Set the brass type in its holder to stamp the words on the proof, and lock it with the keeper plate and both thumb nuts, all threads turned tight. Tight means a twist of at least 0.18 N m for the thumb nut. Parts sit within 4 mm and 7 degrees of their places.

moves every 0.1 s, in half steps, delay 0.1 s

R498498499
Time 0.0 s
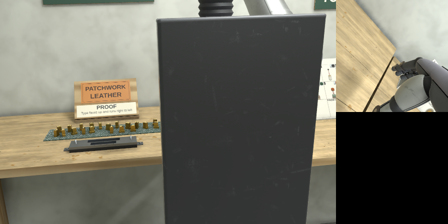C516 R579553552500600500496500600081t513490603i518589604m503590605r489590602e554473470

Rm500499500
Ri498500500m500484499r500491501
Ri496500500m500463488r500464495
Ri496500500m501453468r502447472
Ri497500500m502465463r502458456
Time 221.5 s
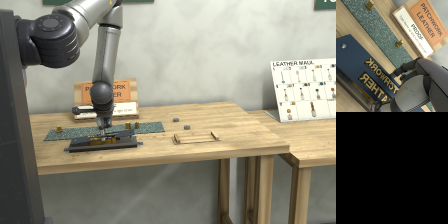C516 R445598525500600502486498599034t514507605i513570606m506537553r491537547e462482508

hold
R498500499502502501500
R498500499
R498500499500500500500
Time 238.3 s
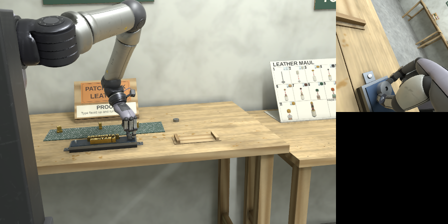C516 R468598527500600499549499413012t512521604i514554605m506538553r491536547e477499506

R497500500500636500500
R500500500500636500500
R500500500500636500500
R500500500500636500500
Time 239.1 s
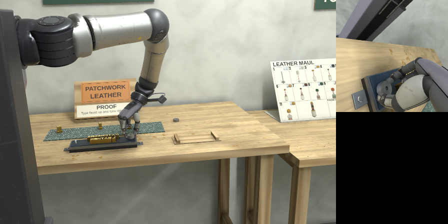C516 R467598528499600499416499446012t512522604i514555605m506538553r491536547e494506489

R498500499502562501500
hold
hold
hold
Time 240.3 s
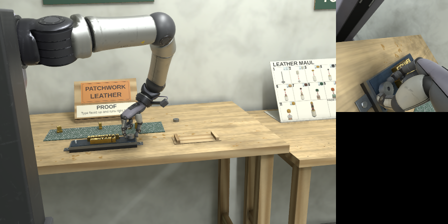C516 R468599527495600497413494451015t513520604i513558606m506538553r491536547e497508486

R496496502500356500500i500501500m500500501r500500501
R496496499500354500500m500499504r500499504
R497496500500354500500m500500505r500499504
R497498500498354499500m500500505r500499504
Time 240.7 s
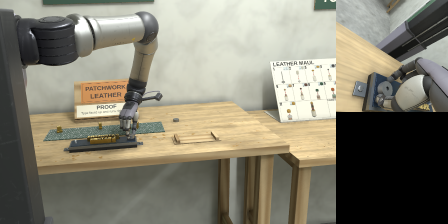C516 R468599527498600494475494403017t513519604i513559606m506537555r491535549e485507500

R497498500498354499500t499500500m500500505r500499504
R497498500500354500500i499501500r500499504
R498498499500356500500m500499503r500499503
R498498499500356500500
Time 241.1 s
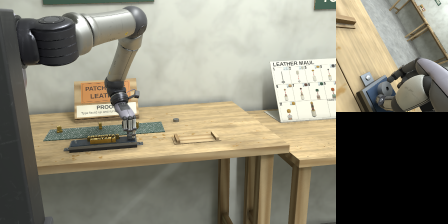C516 R468599528503600494553493415017t513519604i513560606m506537561r491534554e477503506

R497498497501356498500
R496498499501356498500
R496498499500354500500
R496498499500354500500
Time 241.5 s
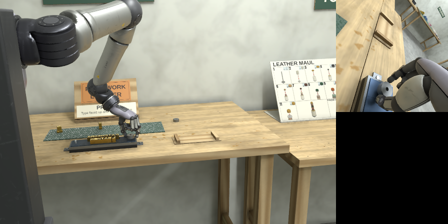C516 R468599528507600499598493480017t512519604i513560606m506536562r491534555e473496507

R497498497500354500500
R497498497500356500500e524466471
R495498496500356500500
R495498496500358500500t500500501
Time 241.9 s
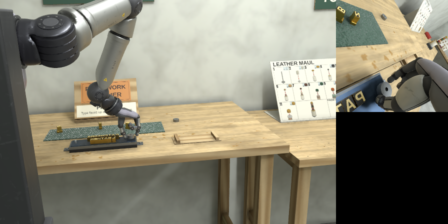C516 R468599528506600504582493557018t513518604i513560606m506536562r491534555e474489504

R495498496500376500500
R495498496500400500500
R495502496500436500500t500501500
R497506497
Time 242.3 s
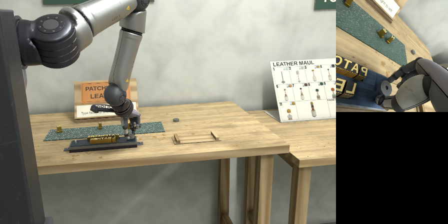C516 R468599528502600506530493595018t512518605i513560606m506536562r491534555e480485498

hold
R497504500
R499504502
hold
Rt500499500
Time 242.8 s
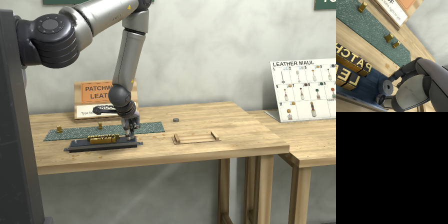C516 R468599527501600506520494598016t512519605i513560606m506536562r491534555e482485497

hold
R499500502t500505500i500493500
R499496502
R499494502500504500500i500495500
R500494500500510500500i500499499
R498494499502524501500t501506498i502490497e496502505
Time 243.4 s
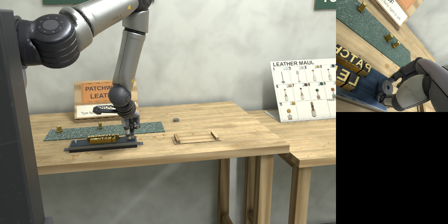C516 R468599527501600506521494598012t512522605i512557606m506536562r491534555e482485496

R497496500503544500500t501512497i502485496m500500498r500501498
R497498500501570498500t502517495i503481494m500500497r500500497
R497498500500600500500e465516536
R497498500500620500500m500500497r500500498
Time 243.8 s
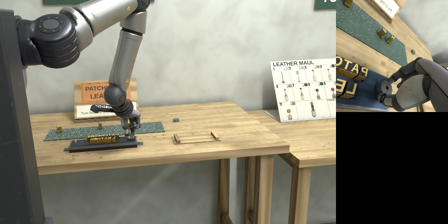C516 R468599528503600506546493589011t512522605i513554606m506536560r491534553e478486500

R497496500500632500500i502484495r500500498e471526533
R497498500498638499500m500500497r500500498
R497498500498640499500
R497498500498640499500t504517495m500500497r500501498
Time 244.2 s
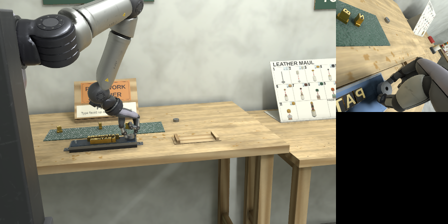C516 R468599528506600503589493545011t511521605i513554606m506536557r491534551e475490504

R497498500500640500500
R497498500500640500500
R497498500500640500500i502485495m500501498r500501498
R497498500500640500500
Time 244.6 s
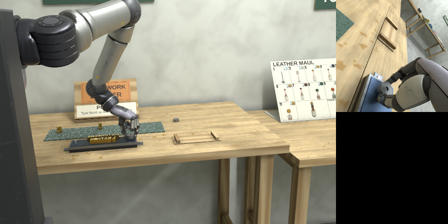C516 R468599528507600498595493470011t511522605i513554606m506537554r491535549e473495507

R500498500500640500500
R500496500500638500500t504518495r500501499
R500496500500638500500
R500496500500638500500
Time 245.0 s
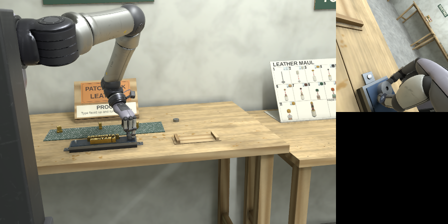C516 R468599528503600494547493412011t512522605i513554606m506538553r491536547e476502507

R500498500500638500500
R501498498500638500500
R501498498501638498500
R503498497501640498500
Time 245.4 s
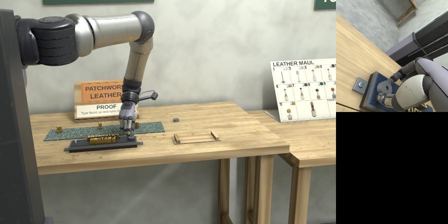C516 R468599528498600493473493404011t513522605i512554606m506538553r491536546e483507502

R503496497500640500500
R501498496500640500500
R501498496500640500500
R499498494500628500500
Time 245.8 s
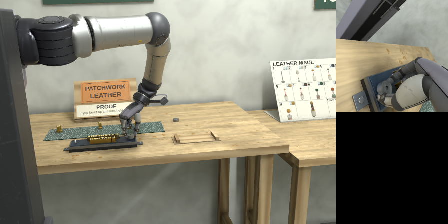C516 R468599528495600497414494450011t512523605i512555606m506538553r491536546e495508489

R498498496502610501500
R497498497502580501500
R497498497502546501500t504514495i503481494
hold
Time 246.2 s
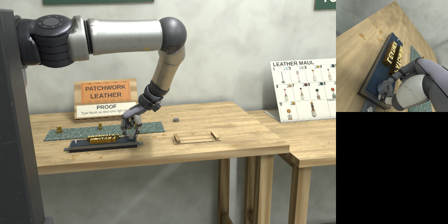C516 R468599528494600500401494512010t512524604i512556606m506538553r491536546e504512470

hold
R497498497
hold
Rt502512497i502486496
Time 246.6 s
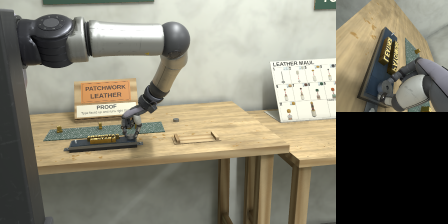C516 R468599528493600501403493521010t513523604i512556606m506537553r491536546e505514466

R497498497501488498500t501504499i501495499
R498498496501470498500t500499500i500501500
R500498497501432498500t500498500i500502500
R498496499501396498500t500497500i500503500
R497496503500372500500t500496500i500503500
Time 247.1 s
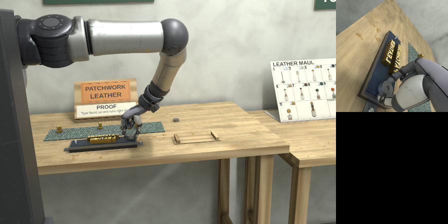C516 R468599527493600500400493507013t512522604i512559606m506537553r491536546e504511471

R493498505499360502500t500498500
R493498502499356502500i500503499m500500501r500500501
R494498501499354502500i500500499m500499505r500499504
R496498499500354500500t500499500m500498506r500497505
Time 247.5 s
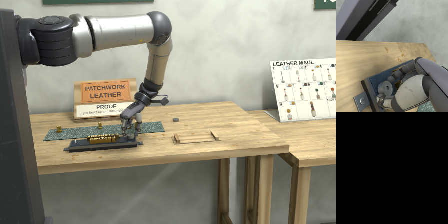C516 R468599528495600496421494439018t512519604i512562606m506537553r491536547e493507492

R497498500500356500500m499499506r500498506
R497498500500356500500i500499500m499500505
R497498500498356499500r500500503
R497498500498356499500r500500502
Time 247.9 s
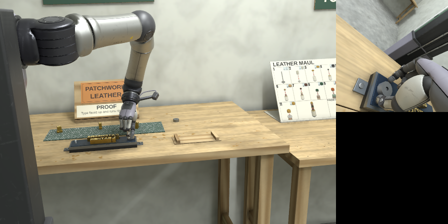C516 R468599528499600494490494401017t512519604i512561605m505536560r491534553e482505503

R498498499500356500500
R497496500500356500500
R497496497500356500500
R496498499501354498500
